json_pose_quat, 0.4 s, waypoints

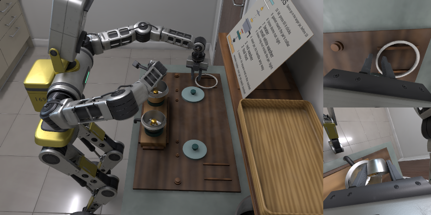R 365 116 1027, -22 68 -70, 16 73 66, 52. L 604 303 882, 0 0 -100, 96 -26 0, 26. Base. Camera 453 -953 1880, -2 71 -70, 100 3 1
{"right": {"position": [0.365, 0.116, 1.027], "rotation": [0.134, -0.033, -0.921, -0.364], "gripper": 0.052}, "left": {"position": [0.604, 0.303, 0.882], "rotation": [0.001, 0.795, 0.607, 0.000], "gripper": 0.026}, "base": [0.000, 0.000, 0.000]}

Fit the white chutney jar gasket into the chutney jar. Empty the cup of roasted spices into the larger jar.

{"right": {"position": [0.378, 0.117, 1.025], "rotation": [0.280, -0.256, -0.837, -0.394], "gripper": 0.042}}
